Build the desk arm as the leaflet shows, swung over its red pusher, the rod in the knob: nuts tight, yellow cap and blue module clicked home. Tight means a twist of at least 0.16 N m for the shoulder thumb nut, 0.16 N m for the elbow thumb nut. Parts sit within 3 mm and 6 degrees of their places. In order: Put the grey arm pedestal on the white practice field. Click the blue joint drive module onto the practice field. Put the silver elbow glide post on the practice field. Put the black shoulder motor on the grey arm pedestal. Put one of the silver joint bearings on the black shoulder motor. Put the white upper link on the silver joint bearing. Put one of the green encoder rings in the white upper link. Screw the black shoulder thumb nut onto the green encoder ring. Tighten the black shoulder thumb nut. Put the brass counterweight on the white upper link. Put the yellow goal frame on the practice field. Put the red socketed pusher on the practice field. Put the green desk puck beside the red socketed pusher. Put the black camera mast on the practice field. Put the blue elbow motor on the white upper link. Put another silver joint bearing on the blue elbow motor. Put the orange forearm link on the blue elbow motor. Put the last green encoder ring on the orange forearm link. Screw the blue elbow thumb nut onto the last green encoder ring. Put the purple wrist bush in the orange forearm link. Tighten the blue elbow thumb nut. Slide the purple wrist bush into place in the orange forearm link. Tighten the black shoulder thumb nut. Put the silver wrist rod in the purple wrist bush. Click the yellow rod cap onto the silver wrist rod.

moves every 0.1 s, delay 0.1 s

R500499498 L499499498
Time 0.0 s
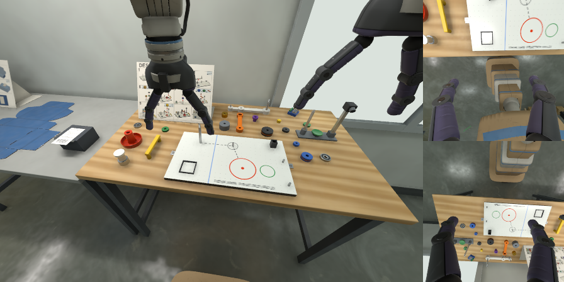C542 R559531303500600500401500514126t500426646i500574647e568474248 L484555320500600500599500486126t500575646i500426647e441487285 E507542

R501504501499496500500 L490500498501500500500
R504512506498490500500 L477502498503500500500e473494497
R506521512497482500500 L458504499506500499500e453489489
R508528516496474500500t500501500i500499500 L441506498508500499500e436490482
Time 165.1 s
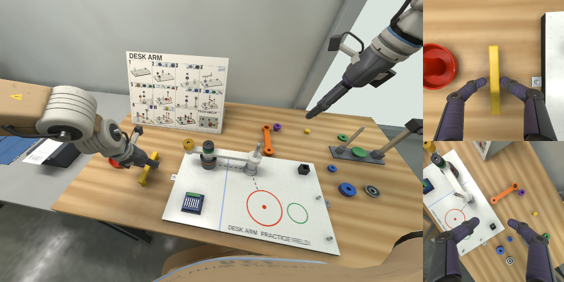C549 R570560327479595522572500570052t500466646i500534646e624502276 L447615320505596529598500480023t500520646i500480647e405516277 E487549

Lt500495500i500505500
Lt500495500i500505500
Lt500496499i500506498
Lt500491495i500515493
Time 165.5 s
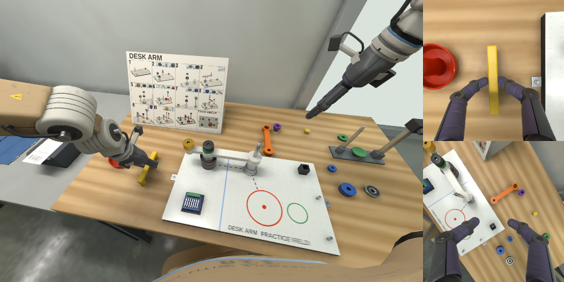C549 R570560327479595522572500570052t500466646i500534646e624502276 L447615320505596529598500480015t500515647i500484647e405516277 E487549

Lt500485492i500523488
Lt500484492i500523488
Lt500483493i500523489
Lt500484493
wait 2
L500487499
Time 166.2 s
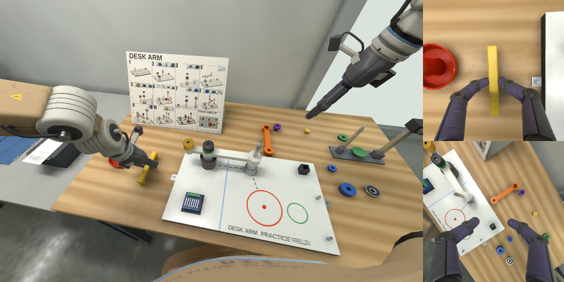C549 R570560327479595522572500570052t500466646i500534646e624502276 L447615320505596529598500480012t500515646i500486646e405516277 E487549

L500473499
L499457499
L499446499e500465483
L500440499
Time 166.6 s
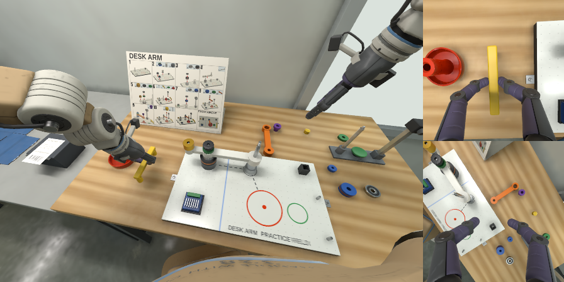C549 R570560327479595521572500570052t500466646i500534646e624502276 L447605320505595529598500480012t500515646i500486646e404510274 E487549

L500437499
L499437499
L499440499
L500452499
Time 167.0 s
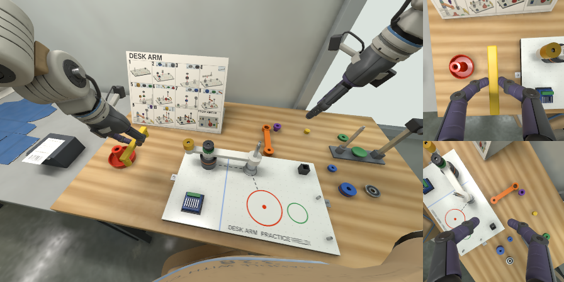C549 R570560327479595521572500570052t500466646i500534646e624501276 L447580320505595529598500480012t500515646i500486646e404495265 E487549

L500465499
L499481499
hold
hold
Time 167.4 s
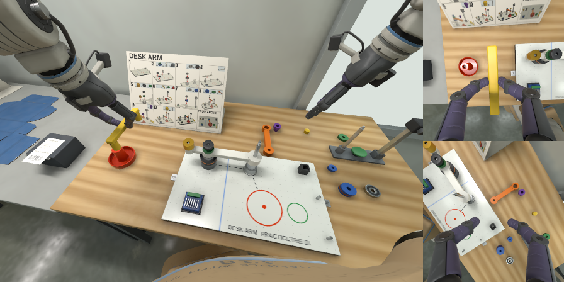C549 R570560327479595522572500570052t500466646i500534646e623501276 L447565320506596529598500480012t500515646i500486646e405488260 E487549

hold
B499498500
B496494496
B492488490
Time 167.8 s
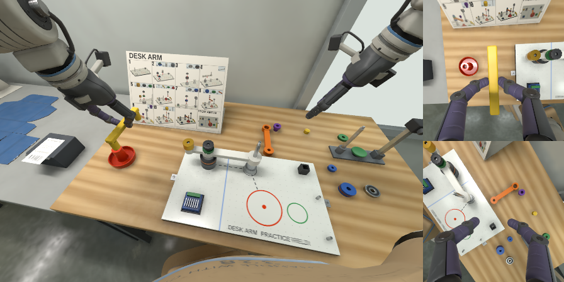C549 R571560327479595521572500570052t500466646i500534646e624501276 L447565320505596529598500480012t500515646i500486646e406488260 E487549

B487481485
B483474480
B479468475
B475463471
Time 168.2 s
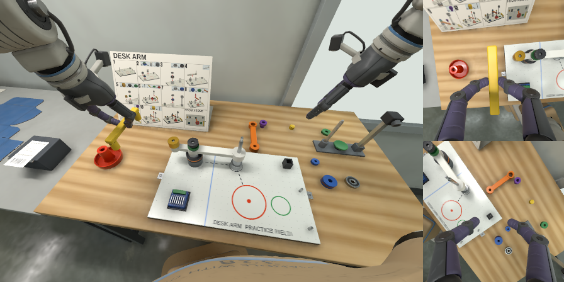C549 R571560326479595522572500570052t500466646i500534646e622502277 L447565320506596529598500480012t500515646i500486646e404488259 E487549

B472459468
B469454465
B468452463
B466451461
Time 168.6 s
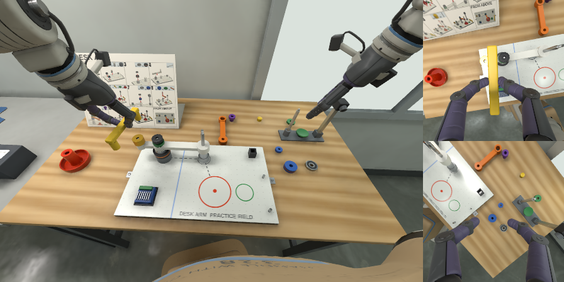C549 R571560327479595522572500570052t500466646i500534646e620502278 L447565320505596529598500480012t500515646i500486646e403488259 E487549

B465450460
B466450461
B467452462
B469454464
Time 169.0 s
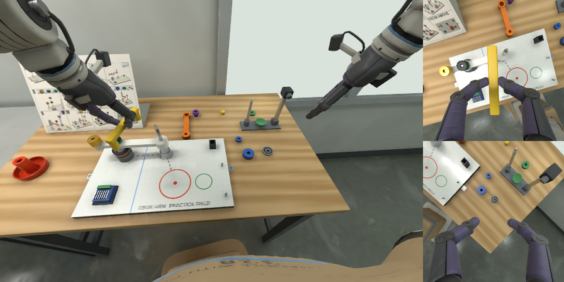C549 R570560327479595522572500570052t500466646i500534646e620502278 L447565320505596529598501480012t500515646i500486646e402488259 E487549

B471457467
B474462471
B477466474
B482473479
